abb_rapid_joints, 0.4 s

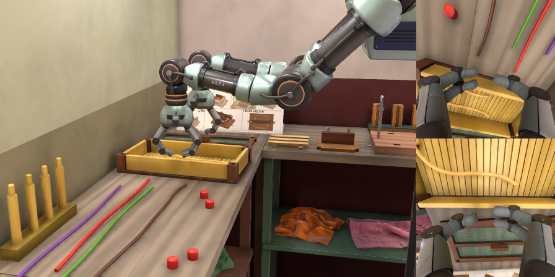R joints 36 -14 65 -11 -101 6, 591 -119 882, 0 1 -100, 100 0 0, 23, tips 0 -21 129, 12 20 131, -12 20 131. L joints 36 -13 63 -10 -100 -162, 596 128 881, 0 0 -100, 98 21 0, 24, tips 0 21 129, 12 -20 131, -12 -20 131. Torso joints 774. Base. Camera 214 1382 1278, 22 -94 -26, -97 -23 0
T_ROB_R: MoveAbsJ [35.6,-13.9,64.6,-10.8,-100.8,6.3], vmax, fine, tool0;
T_ROB_R: g_MoveTo 23.4;
T_ROB_R: Set_thumb [0.0,-20.6,129.0];
T_ROB_R: Set_index [11.5,19.6,130.5];
T_ROB_R: Set_middle [-11.5,20.0,130.9];
T_ROB_L: MoveAbsJ [36.3,-12.9,63.5,-10.4,-100.3,-162.0], vmax, fine, tool0;
T_ROB_L: g_MoveTo 24.1;
T_ROB_L: Set_thumb [0.0,21.3,129.5];
T_ROB_L: Set_index [11.5,-19.6,130.6];
T_ROB_L: Set_middle [-11.5,-20.1,130.7];
Set_torso [774.4];
Set_base [0.0,0.0,0.0];

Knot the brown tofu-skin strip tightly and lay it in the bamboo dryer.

T_ROB_R: MoveAbsJ [35.7,-14.4,64.5,-11.5,-100.8,6.5], vmax, fine, tool0;
T_ROB_R: g_MoveTo 23.2;
T_ROB_R: Set_thumb [0.0,-19.9,129.2];
T_ROB_R: Set_index [11.5,19.7,130.5];
T_ROB_R: Set_middle [-11.5,19.3,130.0];
T_ROB_L: MoveAbsJ [36.1,-12.4,64.0,-9.8,-100.5,-162.3], vmax, fine, tool0;
T_ROB_L: Set_thumb [0.0,21.5,129.5];
T_ROB_L: Set_index [11.5,-19.0,130.7];
T_ROB_L: Set_middle [-11.5,-20.2,130.6];
Set_base [-2.1,33.9,0.0];
